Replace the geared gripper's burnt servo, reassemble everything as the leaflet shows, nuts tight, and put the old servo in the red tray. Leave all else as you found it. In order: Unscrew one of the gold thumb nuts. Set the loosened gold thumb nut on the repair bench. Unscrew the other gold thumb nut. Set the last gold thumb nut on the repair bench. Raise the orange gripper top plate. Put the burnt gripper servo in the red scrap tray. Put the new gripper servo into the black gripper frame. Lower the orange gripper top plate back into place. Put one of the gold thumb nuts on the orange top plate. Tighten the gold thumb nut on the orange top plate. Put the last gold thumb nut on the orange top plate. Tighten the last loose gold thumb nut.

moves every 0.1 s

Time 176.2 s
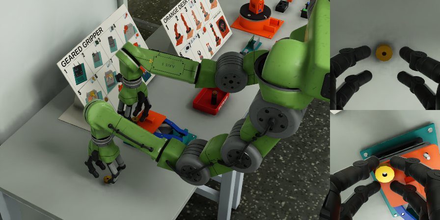C542 R474795570501600500568499573012t518486647i518514647m482514647r482486647e550740560 L454808519500600500587500451034t518525646i518475646m482475647r482525646e523757486

R501501500499442500500e500498501
R502502501500441501500 Le498496501
R502502500500444500500t500503500i500497500m500497500r500503500e500498500
R501500500500465500500t500505500i500495500m500494500r500505500
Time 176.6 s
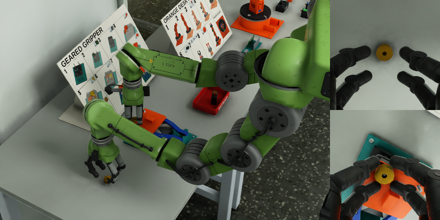C542 R474796570501600500494500600010t518487647i518513647m482513647r482487647e551738560 L454808519500600500587500451034t518525646i518475646m482475647r482525646e523757486

R502500500t500505500r500505500
Rt500505500i500495500m500494500r500506500
Rt500505500i500495500m500494500r500506500
Rt500505500i500495500
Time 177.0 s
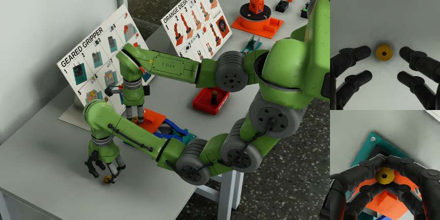C542 R474796570500600500490500599000t518493647i518508647m482507647r482493647e551739560 L454808519500600500587500451034t518525646i518475646m482475647r482525646e523757486

Rt500511495i500484493m500483492r500516492
Rt500522487i500469481m500468480r500531480
Rt500517491i500476487m500475486r500525486
Rt500523486i500468478m500465476r500535476
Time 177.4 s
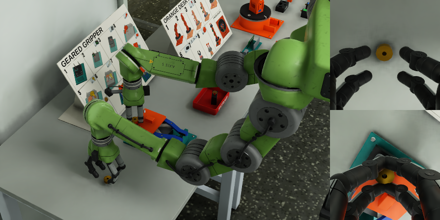C542 R474796570500600500490500599000t519497646i518504646m482503646r482496646e551739560 L454808519500600500587500451034t518525646i518475646m482475647r482525646e523757486

Rt500526483i500464473m500463472r500538472
R501499500500503500500t499527482i500463472m500462471r500539471
R501499500500523500500
R501499500500545501500t499525484i500465474m500465473r500537473
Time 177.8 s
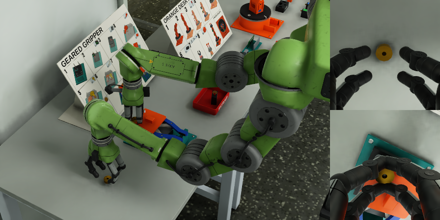C542 R474797570500600500513500599000t519497646i518504646m482502646r482496646e551739560 L454807519500600500587500451034t518525646i518475646m482475647r482525646e523757486

R501499500500555501500t499526483i500464473m500464472r500537472
R501499500500557500500t499528480i500461469m500461468r500540468
R501499500500558500500t499530479i500459467m500460467r500541466
R501499500500557500500t499530478i500459465m500458465r500543464 L501499500
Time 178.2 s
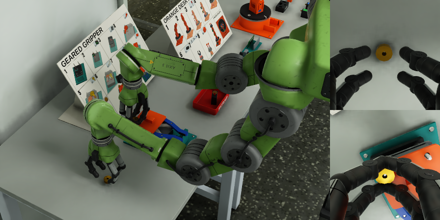C542 R474797570500600500584500555000t519497646i518504646m482503646r482496646e551741560 L454808519500600500587500451034t518525646i518475646m482475647r482525646e523757486

R501499501500557500500t499531477i500458464m500458464r500543463
R501499501500557500500t499530478i500459465m500458465r500543464
R502499501500557500500r500542465
R501499501500557500500t500530477i500458464m500458463r500543463
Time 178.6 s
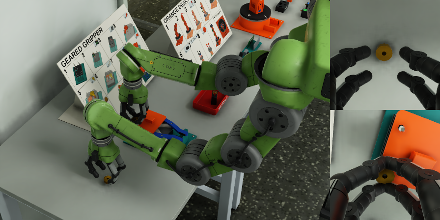C542 R474797570500600499596500473000t519497646i518503645m482503646r482496646e551743560 L454807519500600500587500451034t518525646i518475646m482475647r482525646e523757486

R501499500500558500500t500531477m500457463r500543462
R502499500500557500500t500532476i500457462m500456461r500544461
R502499500500557500500t499532475i500456461m500455460r500545460
R501499501500557499500
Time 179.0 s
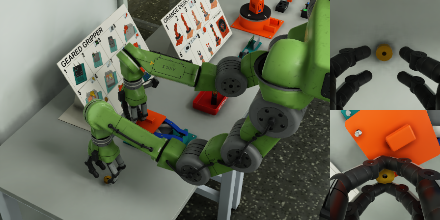C542 R474797570500600500542500409000t520498645i518503645m482503646r482496646e551744560 L454807519500600500587500451034t518525646i518475646m482475647r482525646e523757486

R501499501500557499500i500456461m500455459r500546459
R502499501500557500500
R502499500500558500500
R501499500500558500500t498533475i500455460m500454458r500546458
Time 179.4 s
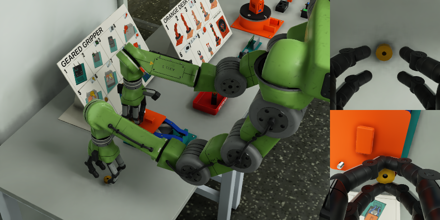C542 R474796570500600500459500409000t520497645i518504646m482504646r482495647e550744560 L454807519500600500587500451034t518525646i518475646m482475647r482525646e523757486

R501499500500557500500t498533474i500455458m500453457r500547456
R502499500500556500500
R502499501500557500500i500454459m500454458r500547457
R502500501500558500500t499535472i500453456m500453455r500548454
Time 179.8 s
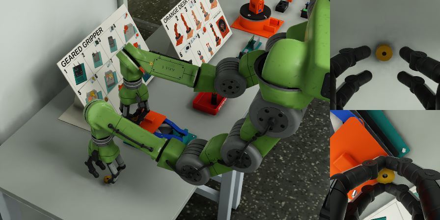C542 R474797570500600500404500471000t519497646i518505646m482504646r482495647e550745560 L454807519500600500587500451034t518525646i518475646m482475647r482525646e523757486

R502499500500557500500m500452454
R502499500500553500500m500453455
R502500500500533500500t499526482i500462470m500462470r500539469
R502499500500512500500t499506495i500486491m500487491r500514491
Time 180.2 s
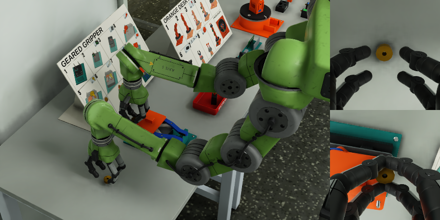C542 R474797570500600500405500532000t520496646i518505646m482504646r482495647e550745560 L454807519500600500587500451034t518525646i518475646m482475647r482525646e523757486

Rt499491501i500506500m500507500r500493500
Rt499490501i500509501m500509501r500491500
Rt499492501m500508501
hold
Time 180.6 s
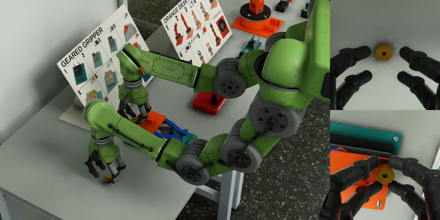C542 R474797570500600500405500532010t519486647i518512647m482512647r482488647e550745560 L454807519500600500587500451034t518525646i518475646m482475647r482525646e523757486

hold
R501500500500496500500i500501500
R501499500500477500500
R502498500500455500500
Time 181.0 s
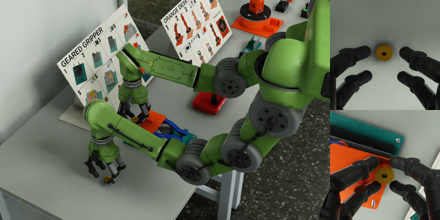C542 R474796570500600500400500509012t519486646i518514647m482514647r482486647e550745560 L454807519500600500587500451034t518525646i518475646m482475647r482525646e523757486

R502499500500445500500
R502499500500444501500
R501498500500443501500
R501498501500443500500
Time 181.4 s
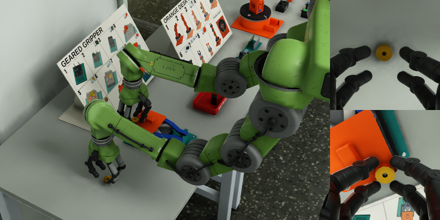C542 R474796570500600500427500431012t519486646i518514647m482514647r482486647e551745560 L454807519500600500587500451034t518525646i518475646m482475647r482525646e523757486

R502499500500443499500
R502499500500444500500
R501498500500444500500
R501498500500443500500
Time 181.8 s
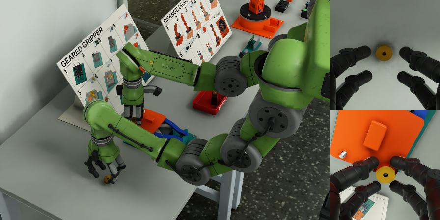C542 R474796570500600500504500400012t519486646i518514647m482514647r482486647e550744560 L454807519500600500587500451034t518525646i518475646m482475647r482525646e523757486

R502498500500443500500
R502499500500444500500
R502499500500443500500
R502499500500443500500
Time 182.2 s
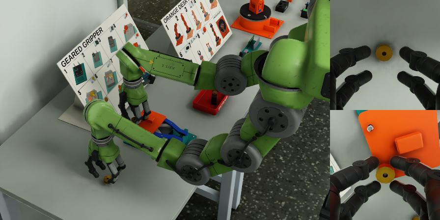C542 R474796570500600500578500437012t519486646i518514647m482514647r482486647e550742560 L454807519500600500587500451034t518525646i518475646m482475647r482525646e523757486

R501498500500443500500
R501498500500443500500e499498501
R502498500500444500500 Le498497501
R502499500500444500500e499498501
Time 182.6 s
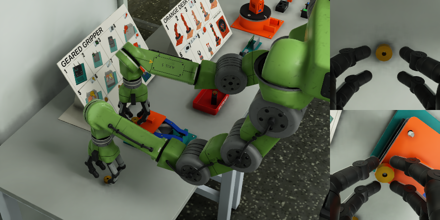C542 R474795570501600500599499517012t519486646i518514647m482514647r482486647e550741560 L454807519500600500587500451034t518525646i518475646m482475647r482525646e523757486

R501499500499443501500
R502500500499443500500
R501499500500442500500
R502501500500441500500
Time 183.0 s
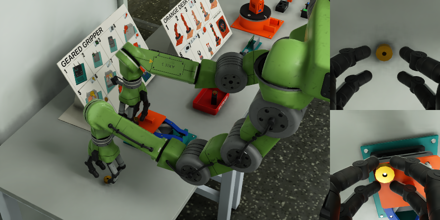C542 R474796570501600500551500586012t519486646i518514647m482514647r482486647e550740560 L454807519500600500587500451034t518525646i518475646m482475647r482525646e523757486

R502501500500441501500
R502502500500445501500t500503500i500497500m500497500r500503500
R501501500500466500500t500505500i500495500m500495500r500505500
R501499500500488500500i500495500r500505500
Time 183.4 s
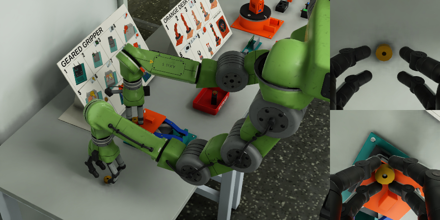C542 R474797570500600500490500599006t519489647i518511647m482511647r482489647e551739560 L454807519500600500587500451034t518525646i518475646m482475647r482525646e523757486

R501499500500498500500t500505500i500494500m500495500r500505500
Rt500505500i500494500m500495500r500505500
Rt500505500m500495500r500505500
Rt500506497i500490495m500490495r500510495
